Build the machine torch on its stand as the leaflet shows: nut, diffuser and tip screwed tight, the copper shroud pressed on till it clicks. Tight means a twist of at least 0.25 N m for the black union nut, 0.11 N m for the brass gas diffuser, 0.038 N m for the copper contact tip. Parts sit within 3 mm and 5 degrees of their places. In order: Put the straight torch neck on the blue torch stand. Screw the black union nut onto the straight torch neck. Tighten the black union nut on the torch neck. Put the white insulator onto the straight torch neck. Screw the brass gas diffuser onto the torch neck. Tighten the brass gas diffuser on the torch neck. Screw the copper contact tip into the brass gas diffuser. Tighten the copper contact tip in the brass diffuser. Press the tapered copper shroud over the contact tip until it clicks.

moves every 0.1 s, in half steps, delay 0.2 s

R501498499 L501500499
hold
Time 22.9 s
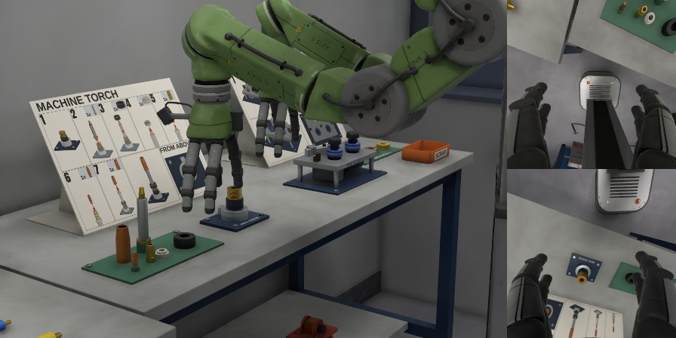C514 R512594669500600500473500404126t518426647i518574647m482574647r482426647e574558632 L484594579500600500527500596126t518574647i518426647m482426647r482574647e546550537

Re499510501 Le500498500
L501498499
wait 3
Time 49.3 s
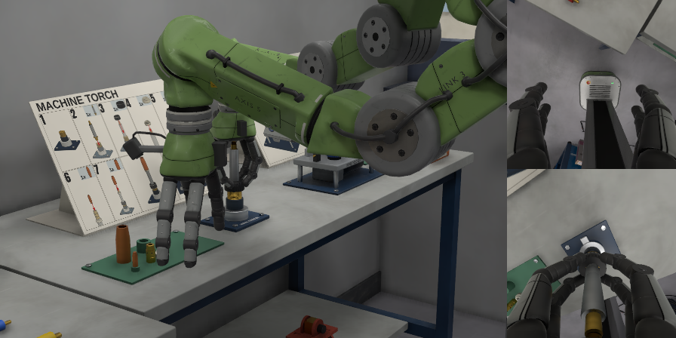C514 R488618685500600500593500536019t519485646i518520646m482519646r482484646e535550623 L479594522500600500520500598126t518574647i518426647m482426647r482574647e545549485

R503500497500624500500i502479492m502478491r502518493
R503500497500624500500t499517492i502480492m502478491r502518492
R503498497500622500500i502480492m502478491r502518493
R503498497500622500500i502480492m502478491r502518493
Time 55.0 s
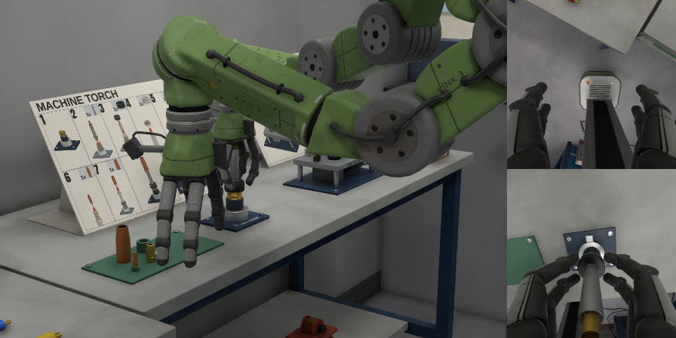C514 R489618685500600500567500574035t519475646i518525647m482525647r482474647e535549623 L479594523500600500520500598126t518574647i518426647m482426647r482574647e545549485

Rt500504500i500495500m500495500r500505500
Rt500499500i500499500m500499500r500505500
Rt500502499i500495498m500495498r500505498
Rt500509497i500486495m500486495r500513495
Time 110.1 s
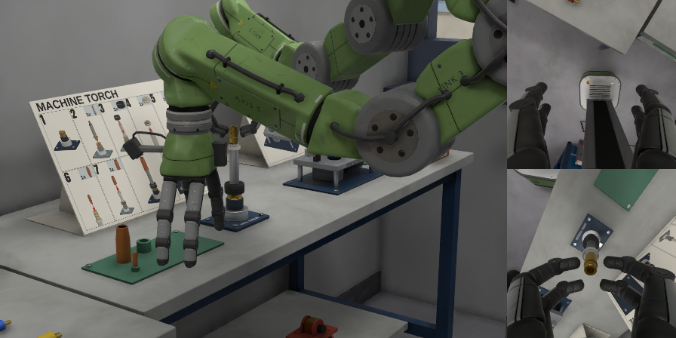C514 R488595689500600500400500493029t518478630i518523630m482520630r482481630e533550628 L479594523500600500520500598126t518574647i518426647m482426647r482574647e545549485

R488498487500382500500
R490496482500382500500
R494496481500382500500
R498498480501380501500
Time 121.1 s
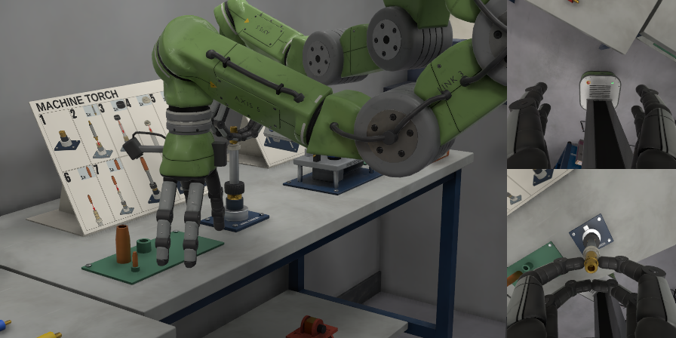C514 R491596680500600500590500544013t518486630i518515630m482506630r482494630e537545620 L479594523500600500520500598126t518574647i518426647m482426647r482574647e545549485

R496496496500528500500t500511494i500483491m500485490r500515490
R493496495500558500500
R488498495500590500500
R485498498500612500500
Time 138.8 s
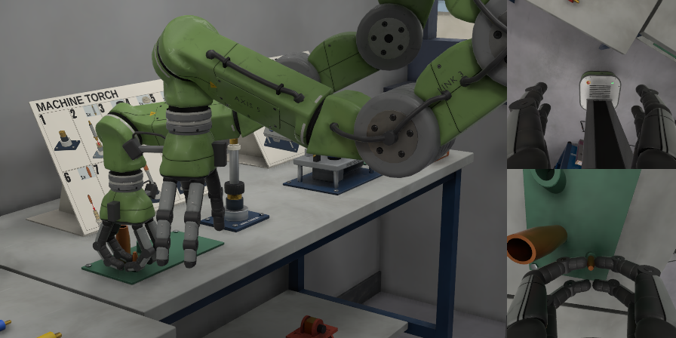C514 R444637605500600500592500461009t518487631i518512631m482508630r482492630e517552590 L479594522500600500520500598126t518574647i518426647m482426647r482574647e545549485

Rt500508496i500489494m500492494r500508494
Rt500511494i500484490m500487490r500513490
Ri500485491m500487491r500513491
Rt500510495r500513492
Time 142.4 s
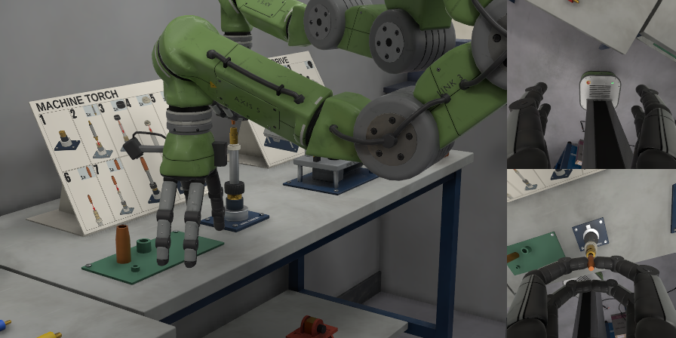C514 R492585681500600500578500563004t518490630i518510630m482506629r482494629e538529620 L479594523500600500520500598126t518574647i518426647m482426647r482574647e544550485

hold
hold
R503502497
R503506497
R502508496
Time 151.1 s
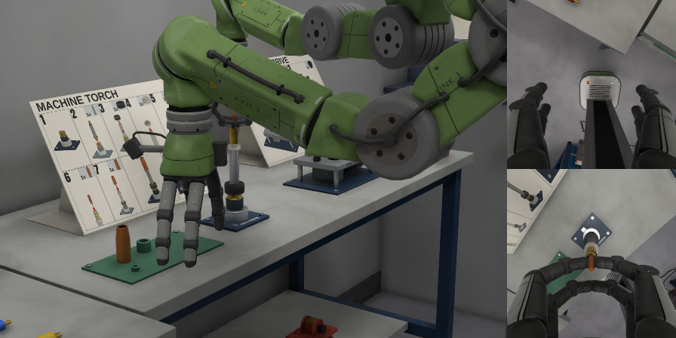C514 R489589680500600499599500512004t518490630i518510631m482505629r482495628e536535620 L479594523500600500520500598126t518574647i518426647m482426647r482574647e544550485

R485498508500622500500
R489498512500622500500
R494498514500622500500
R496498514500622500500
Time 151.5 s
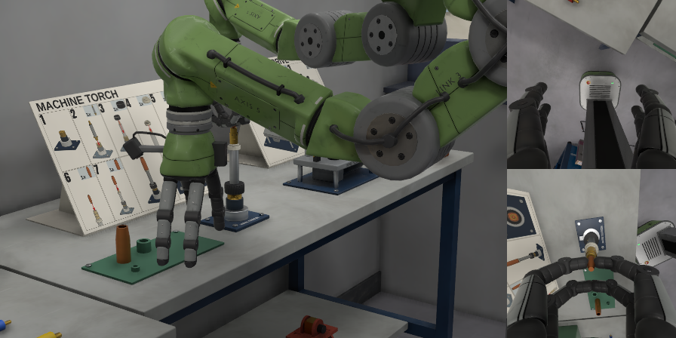C514 R486589681500600500574500433004t518490630i518510631m482505629r482495629e533538622 L479594523500600500520500598126t518574647i518426647m482426647r482574647e544550485

R501498516500622500500
R505498514500622500500
R508498515501622499500
R512498513501622499500
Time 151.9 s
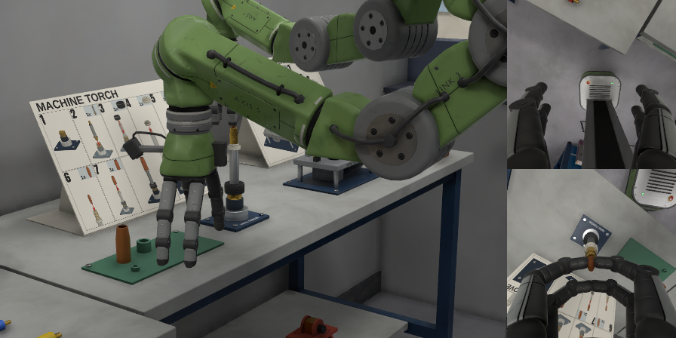C514 R484589685500600499484499401004t518490630i518510631m482505629r482495629e531540626 L479594523500600500520500598126t518574647i518426647m482426647r482574647e544550485

R517498509500622500500
R518498505500622500500
R518498502500622500500
R520498498501624499500
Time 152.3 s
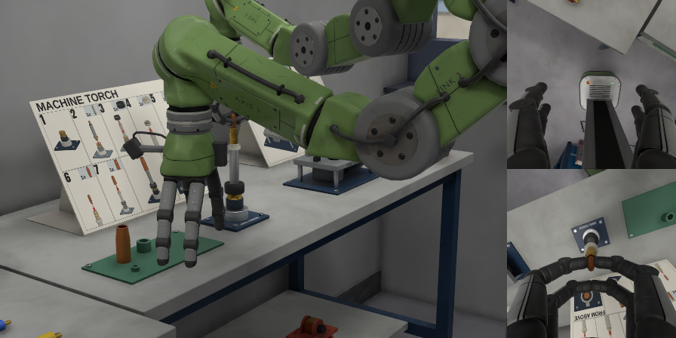C514 R486589688500600500414500450004t518490630i518510631m482505629r482495629e532542628 L479594522500600500520500598126t518574647i518426647m482426647r482574647e544550485

R520498493501624499500
R518498490500622500500
R516498485500622500500
R514498482500620500500
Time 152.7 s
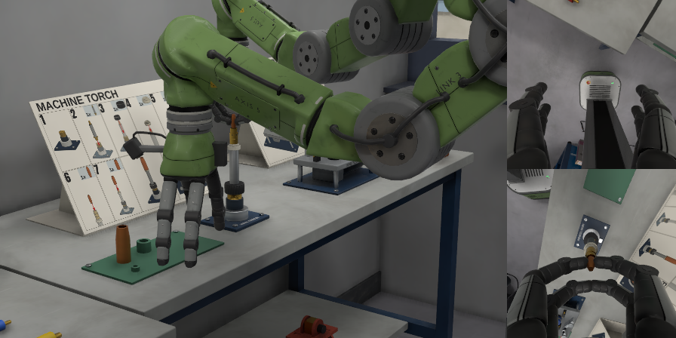C514 R490589689500600500406500535004t518490630i518510631m482505629r482495629e533546628 L479594523500600500520500598126t518574647i518426647m482426647r482574647e544550485

R509498483500608500500
R507498483500588500500
R503498489499552499500
hold
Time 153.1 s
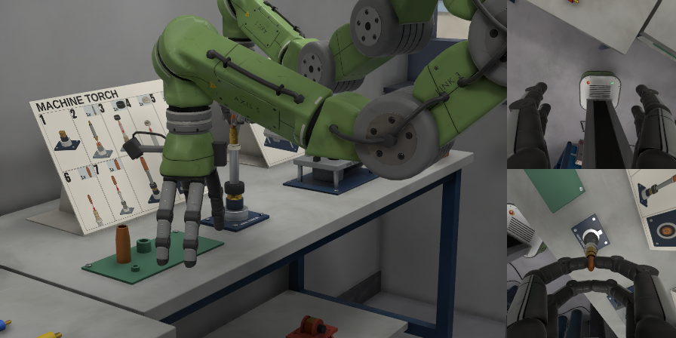C514 R493589686500600500465500594004t518490630i518510631m482505629r482495629e535551626 L479594523500600500520500598126t518574647i518426647m482426647r482574647e544550485

hold
R502498496500500500500
hold
Rt500507496i500488493m500490495r500509495
R501498499500496500500t500503499i500495498m500496499r500503499
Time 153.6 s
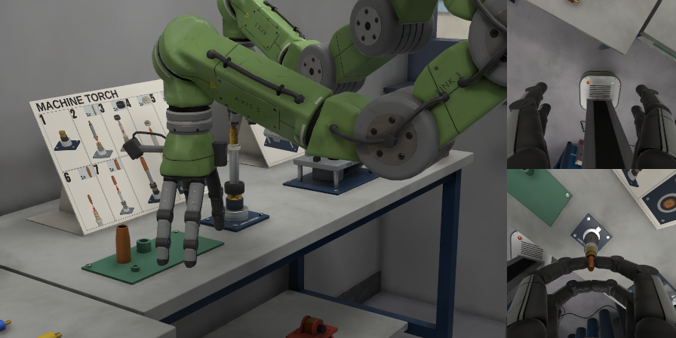C514 R493589685500600500487500599004t518490630i518510631m482505629r482495629e535551626 L479594523500600500520500598126t518574647i518426647m482426647r482574647e544550485

R501498499500490500500t500499500i500501500m500501500r500499500
R501498501500476500500t500499500
R500498503500456500500t500498500i500502500m500502499r500499499
R497498508501424501500t500497499m500502499r500498499
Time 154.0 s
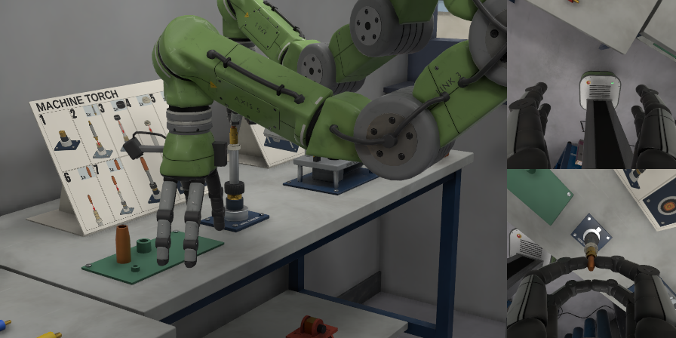C514 R493589685500600500482500598007t518489630i518512631m482506630r482493630e535551626 L479594522500600500520500598126t518574647i518426647m482426647r482574647e544550485

R494498511501394501500t500494500i500505500m500507500r500493500
R489496512500380500500t500496500i500505499m500508501r500492501
R487496509500378500500m500507501
R484496506501378501500i500501499m500504501r500496501
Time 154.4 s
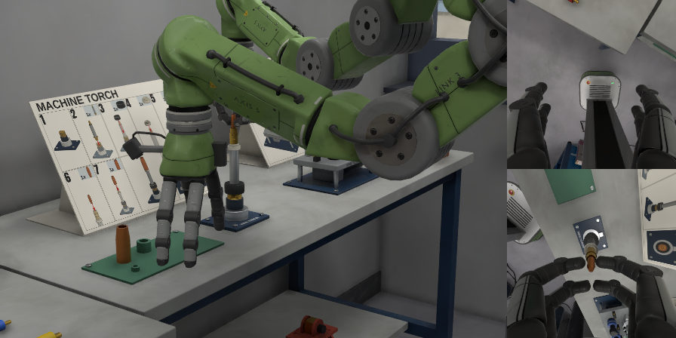C514 R492589688500600500430500571015t518484630i518515631m482511629r482489629e535549627 L479594523500600500520500598126t518574647i518426647m482426647r482574647e544550485

R484498501501378501500
R483498496500378500500
R485498492500376500500
R485496489501378501500
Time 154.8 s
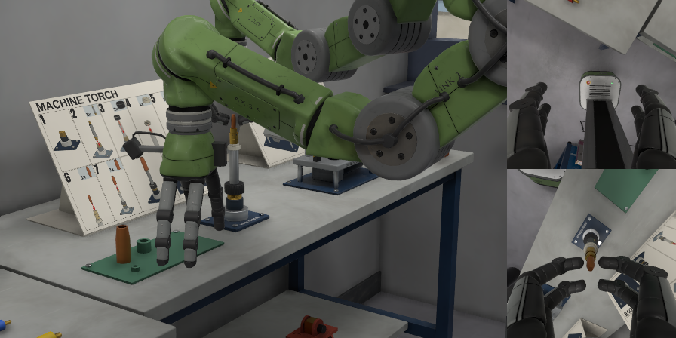C514 R489589689500600500400500501018t518483630i518517630m482516630r482484630e532545628 L479594523500600500520500598126t518574647i518426647m482426647r482574647e544550485

R487498485501378501500
R490498482501378501500
R495498480500376500500
R500498479500378500500
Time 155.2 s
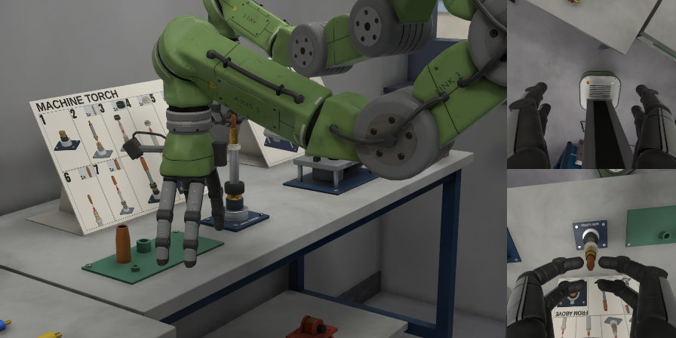C514 R485589687500600500445500416018t518483630i518517630m482516630r482484630e531542627 L479594523500600500520500598126t518574647i518426647m482426647r482574647e544550485

R502496479500378500500
R505496479501378501500
R509498481501378501500
R514500482500376500500
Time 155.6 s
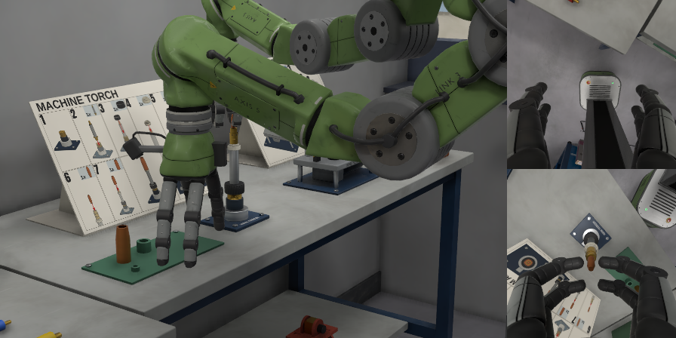C514 R484589684500600500519500402018t518483630i518517630m482516630r482484630e532541625 L479594522500600500520500598126t518574647i518426647m482426647r482574647e544550485

R516498485500376500500
R518498490500376500500
R519498494500380500500
R519498497500392500500
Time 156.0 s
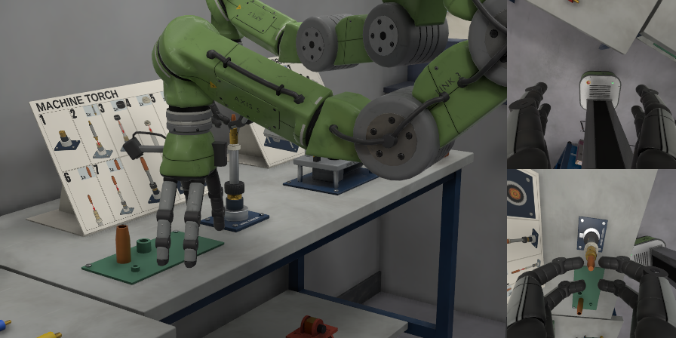C514 R487589680500600500593500464018t518483630i518517630m482516630r482484630e534539621 L479594522500600500520500598126t518574647i518426647m482426647r482574647e544550485

R516498499500412500500
R510498499500448500500
R504498499500480500500
hold
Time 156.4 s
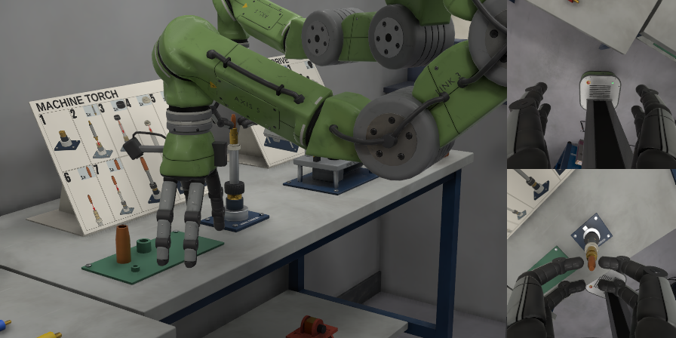C514 R490589680500600499596500529018t518483630i518517630m482516630r482484630e537536620 L479594523500600500520500598126t518574647i518426647m482426647r482574647e544550485

hold
Rt500504500i500498500m500498500r500502500
Rt500506500i500496500m500495500r500504500
Ri500496500
Rt500504500i500496500m500495500r500504500
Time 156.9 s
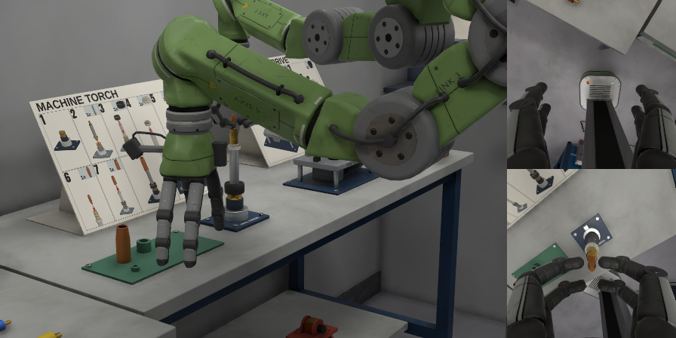C514 R490589680500600499593500537017t518484630i518517630m482516630r482484630e537536620 L479594523500600500520500598126t518574647i518426647m482426647r482574647e544550485

Ri500496500m500495500r500504500
Rt500498500i500500501m500495500r500504500
Ri500501500m500495500r500504501
Rm500496500r500504501
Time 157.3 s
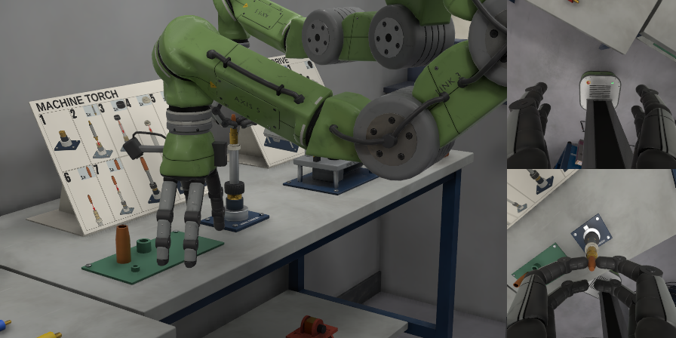C514 R490589680500600499593500537007t518489631i518513630m482510630r482489630e537536620 L479594522500600500520500598126t518574647i518426647m482426647r482574647e544550485

Rm500497500r500505500
Rt500503499i500495498m500497498r500503498
Rt500507497i500489495m500491494r500508494
Rt500505500i500500501m500498499r500503499
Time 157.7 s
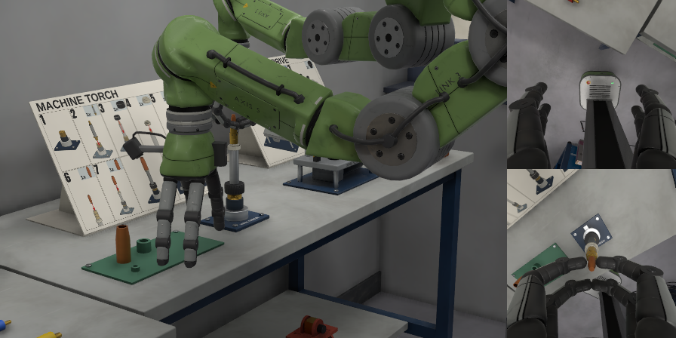C514 R490589680500600499593500537010t518487630i518513631m482506631r482493631e537536620 L479594523500600500520500598126t518574647i518426647m482426647r482574647e544550485

Rt500501500i500498499m500497499r500503499
Rt500504497i500492495m500492495r500509495
R503498497t500508495i500485491m500486491r500514491
Rt500509495i500485491m500485490r500515490
R500496497501504501500t500509495i500485492m500484490r500516490
R497496497503528500500
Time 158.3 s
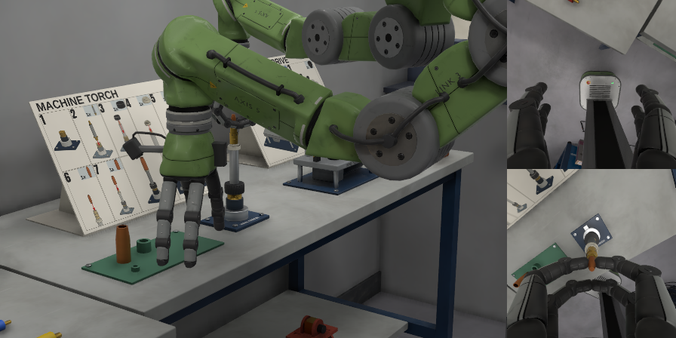C514 R490589680500600499593500537005t518490630i518511630m482505630r482494630e537536620 L479594522500600500520500598126t518574647i518426647m482426647r482574647e544550485

R493496495501558499500i500485491
R489498497500590500500t500509494
R483498499500612500500
R483498502500620500500
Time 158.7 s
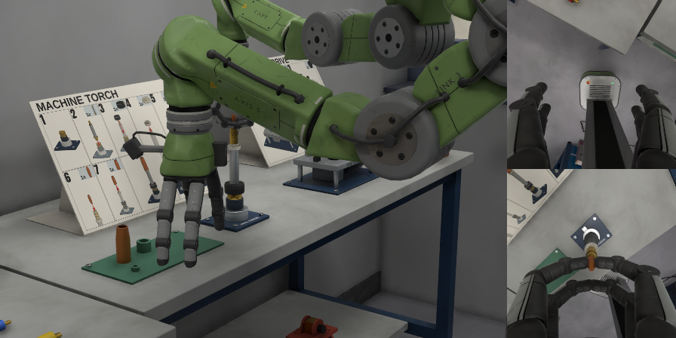C514 R489589680500600500598500517004t518490630i518511630m482504630r482494630e536537620 L479594522500600500520500598126t518574647i518426647m482426647r482574647e544550485

R484498506501622501500
R487498509501622501500
R491498511500622500500
R494498514500622500500
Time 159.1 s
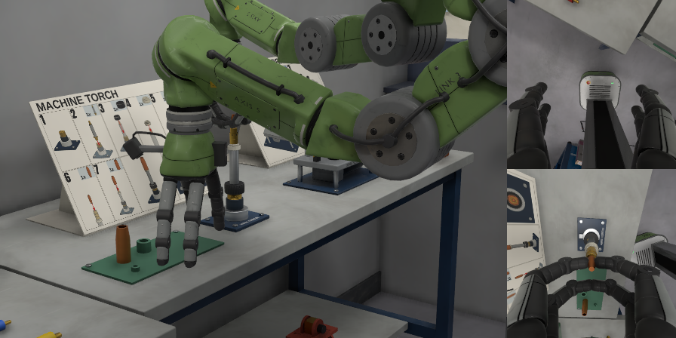C514 R486589681500600500579500438005t518490630i518511630m482504630r482494630e534540622 L479594523500600500520500598126t518574647i518426647m482426647r482574647e544550485

R498498515500622500500
R503496516501622501500
R508496515501622501500
R509498513500622500500
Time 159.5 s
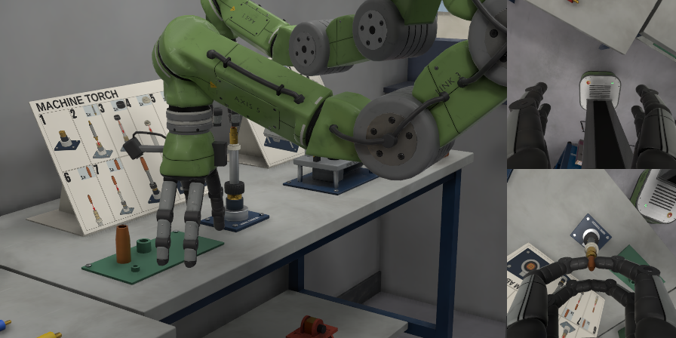C514 R484589685500600499502499400004t518490630i518511630m482504630r482494630e531541625 L479594523500600500520500598126t518574647i518426647m482426647r482574647e544550485

R512498511500622500500
R515498508500622500500
R518498505500624500500
R518498500500624500500
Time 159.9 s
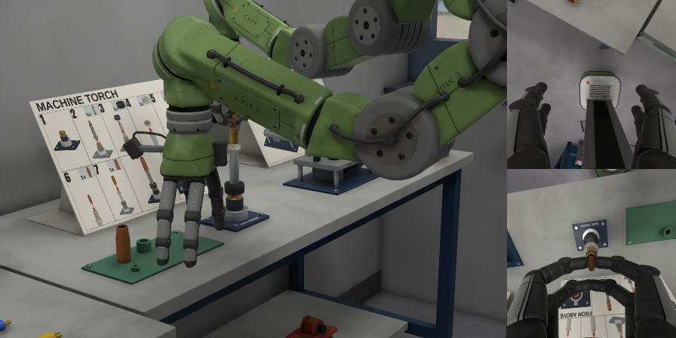C514 R486589688500600500424499435005t518490630i518511630m482504630r482494630e531544628 L479594523500600500520500598126t518574647i518426647m482426647r482574647e544550485

R519496497501622499500
R519498491499622499500
R516498488500622500500
R513498485500622500500
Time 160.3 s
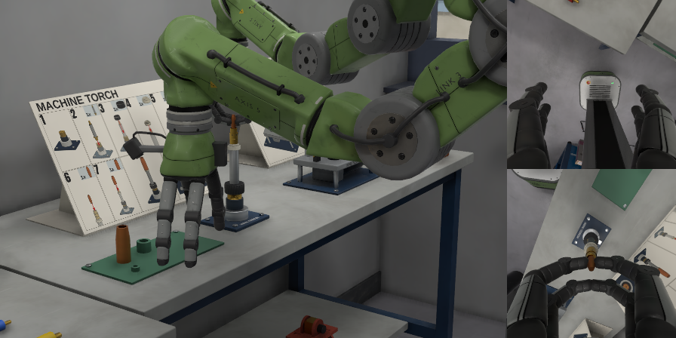C514 R490589689500600500402500518005t518490630i518511630m482504630r482494630e533547628 L479594523500600500520500598126t518574647i518426647m482426647r482574647e544550485

R512498484500620500500
R508498482499608499500
R505496485499588499500
R502498490500552500500
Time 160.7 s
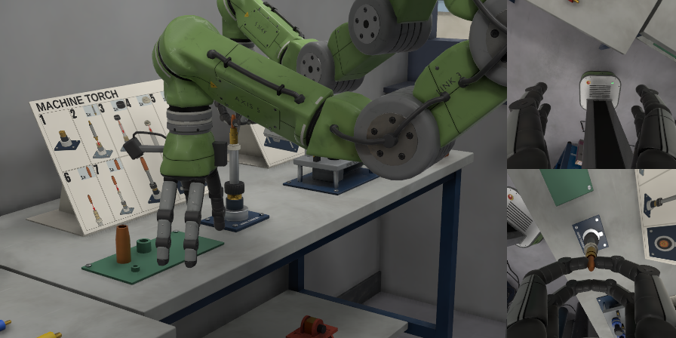C514 R493589687499600500451500587005t518490630i518511630m482504630r482494630e535551627 L480594522500600500520500598126t518574647i518426647m482426647r482574647e544550485

R500498494500520500500
hold
hold
R500496497500496500500t500507496i500489494m500488493r500512493
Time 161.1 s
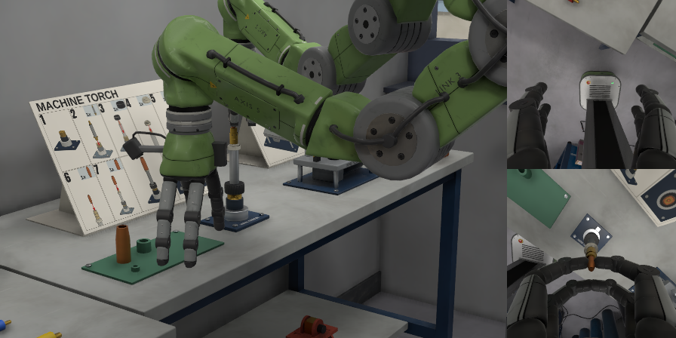C514 R493589685500600500491500600005t518490630i518511630m482504630r482494630e535552625 L479594522500600500520500598126t518574647i518426647m482426647r482574647e544550485

R501498499500492500500t500503499i500496498m500496498r500504498
R500498500500478500500t500499500i500501500m500501500r500499500
R500498503500460500500t500499500
R498498510500428500500t500498500i500502500m500501500r500499500
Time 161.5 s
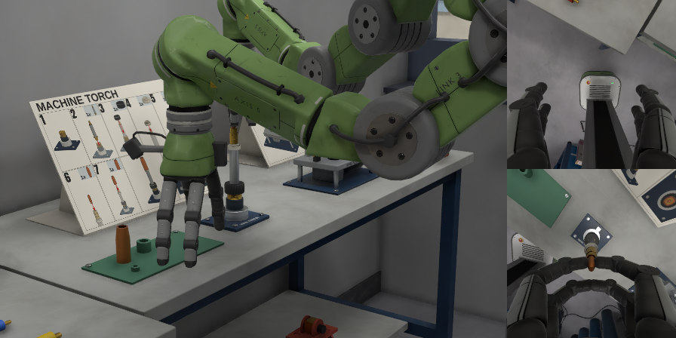C514 R493589685500600500490500600005t518490630i518511630m482505630r482494630e535552626 L479594523500600500520500598126t518574647i518426647m482426647r482574647e544550485

R495498512500402500500t500497499i500502499m500502499r500498499
R492498512501390501500t500494500i500505499m500507499r500493499
R490496509501388501500t500493500i500505500m500510500r500491500
R488498505500386500500t500497501i500502501
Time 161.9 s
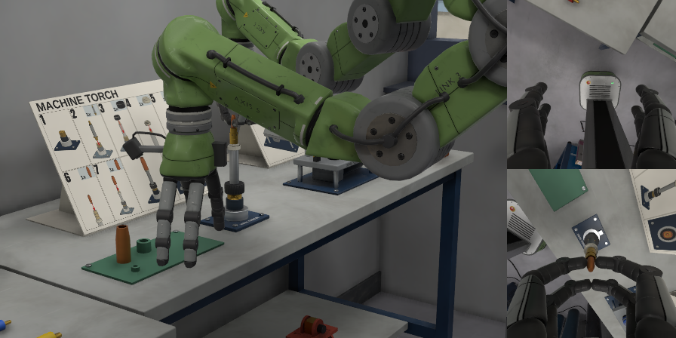C514 R492589687500600500444501583010t518487630i518513630m482507631r482492631e534550627 L479594522500600500520500598126t518574647i518426647m482426647r482574647e544550485

R486496502500386500500
R485498498501386501500t500502500
R483496496501386501500
R485498492500386500500
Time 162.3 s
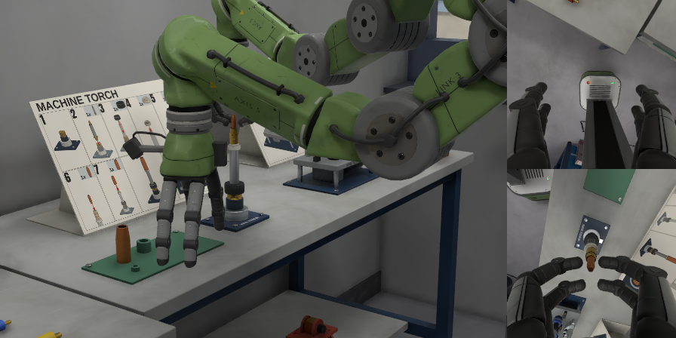C514 R489589689500600499401500516019t518482631i518517631m482516631r482483631e533547629 L479594523500600500520500598126t518574647i518426647m482426647r482574647e544550485

R488498489500388500500
R489498485501386501500
R491496484501386501500
R494496481500386500500
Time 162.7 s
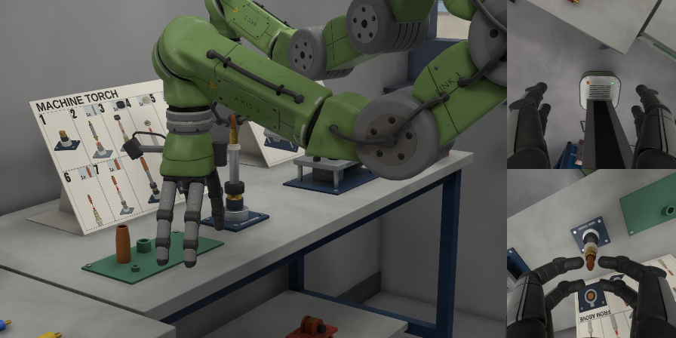C514 R486589688500600499421500438017t518483630i518517631m482517631r482483631e531544628 L479594523500600500520500598126t518574647i518426647m482426647r482574647e544550485

R497498481500388500500
R501498480500388500500
R504498480501386501500
R508498479500386500500
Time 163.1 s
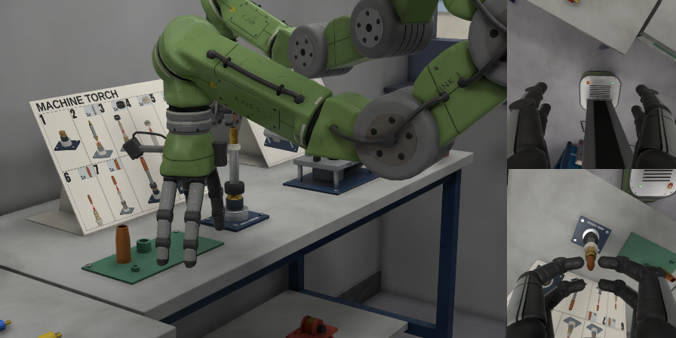C514 R484589685500600500492500400017t518483630i518517631m482517631r482483631e531543626 L479594522500600500520500598126t518574647i518426647m482426647r482574647e544550485

R511498482500386500500
R515498487500386500500
R516498488500386500500
R518498490500388500500
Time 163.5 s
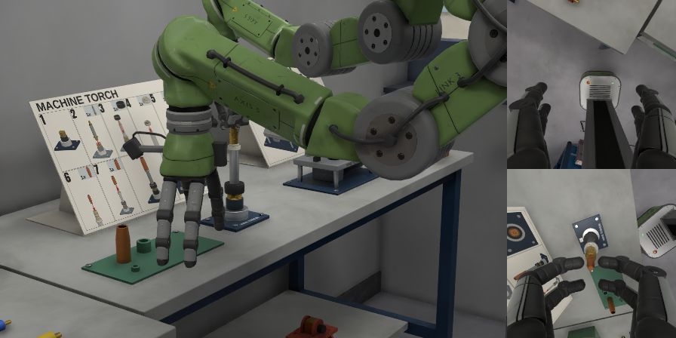C514 R485589681500600500567500426017t518483630i518517631m482517631r482483631e533541623 L479594522500600500520500598126t518574647i518426647m482426647r482574647e544550485

R519498494500388500500
R517498498500400500500
R514496501500418500500
R510498499500452500500e506480497 Le499502501
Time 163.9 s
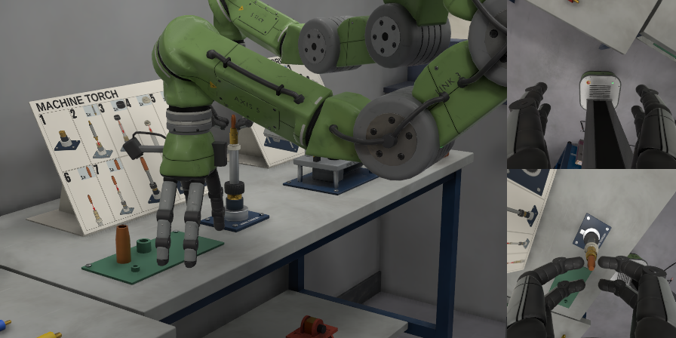C514 R489589680500600500600500499017t518483630i518517631m482517631r482483631e536539620 L479594523500600500520500598126t518574647i518426647m482426647r482574647e544550485

R504498499
hold
R500498497500500500500
hold
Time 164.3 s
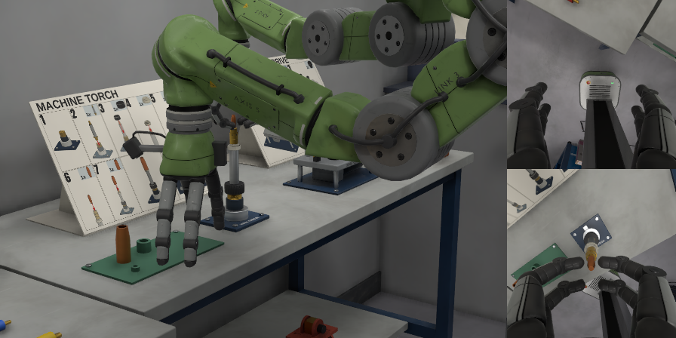C514 R490589680500600500593500537017t518483630i518517631m482517631r482483631e537536620 L479594523500600500520500598126t518574647i518426647m482426647r482574647e544550485

R503498497
Rt500503500i500497500m500497500r500503500
Rt500505500i500495500m500495500r500505500
Ri500495500m500495500r500505500
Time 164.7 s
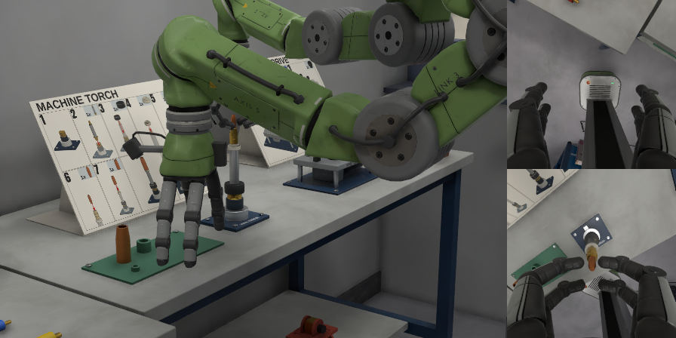C514 R490589680500600500593500537017t518483630i518517631m482517631r482483631e537536620 L479594523500600500520500598126t518574647i518426647m482426647r482574647e544550485

Rt500504500i500495500m500495500r500505500
Rt500503500i500495500m500495500r500505500
Rt500498500i500500499m500495500r500505500
Rm500495500r500506500
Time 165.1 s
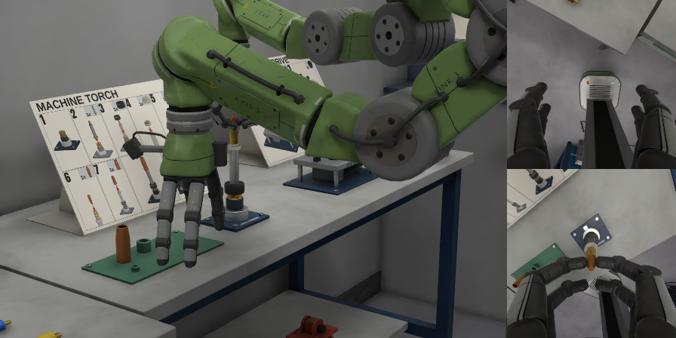C514 R490589680500600500593500537008t518488631i518512631m482512631r482488631e537536620 L479594523500600500520500598126t518574647i518426647m482426647r482574647e544550485

Rt500501499i500497498m500499499r500501499
Rt500507497i500489495m500493495r500507495
Rt500511494i500483490m500487490r500513490
R500498497501504501500t500513492i500479486m500483487r500517487
